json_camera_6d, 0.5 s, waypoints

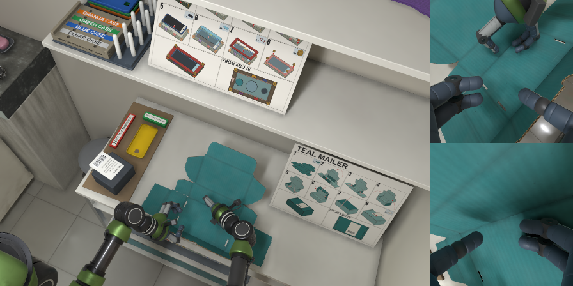R -8 260 1451, -28 5 96, 60 79 14, 42, tips 0 -31 129, 12 30 130, -12 28 131. L -120 271 1348, 58 -9 81, 26 96 -8, 42, tips 0 29 130, 12 -30 131, -12 -30 130. Base. Camera 1407, 5 -50 -87
{"right": {"position": [-0.008, 0.260, 1.451], "rotation": [0.749, -0.612, 0.253, 0.599, 0.789, 0.138], "gripper": 0.042, "thumb": [0.000, -0.031, 0.129], "index": [0.012, 0.030, 0.130], "middle": [-0.012, 0.028, 0.131]}, "left": {"position": [-0.120, 0.271, 1.348], "rotation": [0.774, -0.256, -0.579, 0.257, 0.963, -0.081], "gripper": 0.042, "thumb": [0.000, 0.029, 0.130], "index": [0.012, -0.030, 0.131], "middle": [-0.012, -0.030, 0.130]}, "base": [0.000, 0.000, 0.000]}

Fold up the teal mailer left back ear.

{"right": {"position": [-0.011, 0.267, 1.460], "rotation": [0.749, -0.611, 0.255, 0.587, 0.791, 0.170], "gripper": 0.048, "thumb": [0.000, -0.031, 0.129], "index": [0.012, 0.030, 0.130], "middle": [-0.012, 0.040, 0.134]}, "left": {"position": [-0.173, 0.187, 1.463], "rotation": [0.723, -0.371, -0.583, 0.262, 0.928, -0.266], "gripper": 0.043, "thumb": [0.000, 0.031, 0.129], "index": [0.012, -0.030, 0.131], "middle": [-0.012, -0.030, 0.130]}, "base": [0.000, 0.000, 0.000]}
